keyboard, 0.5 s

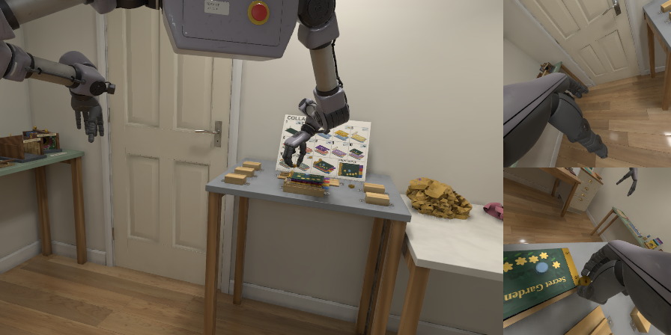R 199 306 1343, 0 100 0, -91 0 -42, 19, tips 15 30 125, 22 63 125, 5 63 125, -12 43 56, -28 40 51. L -474 184 1019, 0 100 0, 26 0 -97, 96, tips 15 12 123, 26 -105 124, 5 -106 125, -16 -106 122, -40 -102 103. Base. Camera 400, 2 24 97, 100 -7 0

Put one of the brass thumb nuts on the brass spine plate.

R> a3 f1 s8 x16
